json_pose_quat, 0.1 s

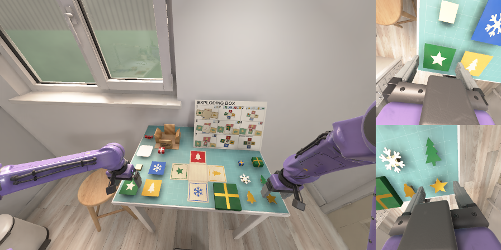R 389 -348 46, 0 0 -100, 1 -100 0, 72. L 391 301 48, 0 0 -100, 2 -100 0, 94. Base. Camera 135 6 626, 77 6 -64, 7 -100 0
{"right": {"position": [0.389, -0.348, 0.046], "rotation": [0.000, -1.000, -0.004, 0.001], "gripper": 0.072}, "left": {"position": [0.391, 0.301, 0.048], "rotation": [0.000, -1.000, -0.009, 0.000], "gripper": 0.094}, "base": [0.000, 0.000, 0.000]}

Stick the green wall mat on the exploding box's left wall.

{"right": {"rotation": [0.000, -1.000, -0.004, 0.000]}, "left": {"position": [0.391, 0.302, 0.036], "rotation": [0.001, -1.000, -0.009, 0.000]}}
